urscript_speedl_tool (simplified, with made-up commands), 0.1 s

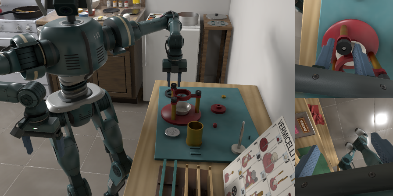R -333 594 690, -1 100 -1, -99 -1 13, 96. L 118 616 1190, 0 100 0, 100 0 -6, 35. Base. Camera 1608, -1 50 86, 100 1 0

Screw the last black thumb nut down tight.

right: speedl(in_tool([0.000, 0.000, 0.000, 0.00, 0.00, 0.00]), a=5)
right: rq_move(33)
left: speedl(in_tool([0.000, 0.000, 0.000, 0.00, 0.00, -2.08]), a=5)
left: rq_move(173)
set_base([0.000, 0.000, 0.00])
